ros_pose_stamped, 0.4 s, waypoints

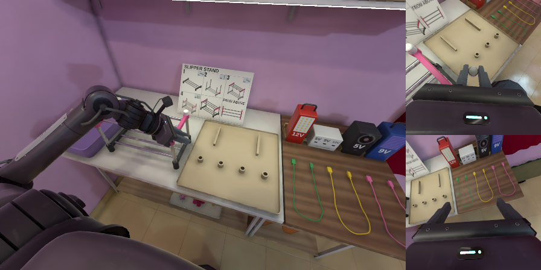R 410 -346 344, 67 11 -73, 0 -99 -15, 110. L 465 276 229, 51 -47 -72, -67 -74 0, 23. Base. Head 26 45. Camera 125 36 663, 63 31 -71, 44 -90 0
right_pose: {position: {x: 0.4105, y: -0.3459, z: 0.3445}, orientation: {x: -0.930, y: 0.027, z: -0.359, w: 0.071}}
right_gripper: {position: 0.1100}
left_pose: {position: {x: 0.4649, y: 0.2761, z: 0.2295}, orientation: {x: 0.865, y: -0.334, z: 0.349, w: 0.135}}
left_gripper: {position: 0.0227}
base: {forward: 0.0000, left: 0.0000, turn_left: 0.000}
head: {pan: 0.459, tilt: 0.792}

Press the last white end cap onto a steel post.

right_pose: {position: {x: 0.4105, y: -0.3457, z: 0.3444}, orientation: {x: -0.930, y: 0.028, z: -0.359, w: 0.070}}
left_pose: {position: {x: 0.4607, y: 0.3416, z: 0.2448}, orientation: {x: 0.887, y: -0.275, z: 0.354, w: 0.110}}
left_gripper: {position: 0.0000}
base: {forward: 0.0000, left: 0.0001, turn_left: 0.000}
